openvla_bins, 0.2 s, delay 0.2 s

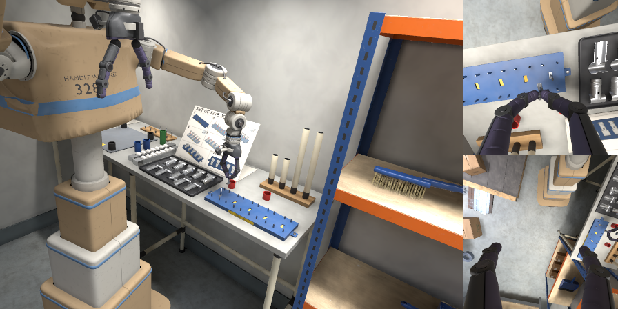R -230 -150 644, -11 92 39, 40 -32 86, 126, tips 0 -74 146, 0 74 147. L -12 86 1202, -11 92 39, -73 -34 60, 1, tips 0 8 146, 0 -10 146. Base. Camera 670, 10 -92 -39

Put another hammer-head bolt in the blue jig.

128 128 128 128 128 128 255 128 128 128 128 128 128 128 128 128 128 128 128 0 128 128 128 128 128 128 140 125 128
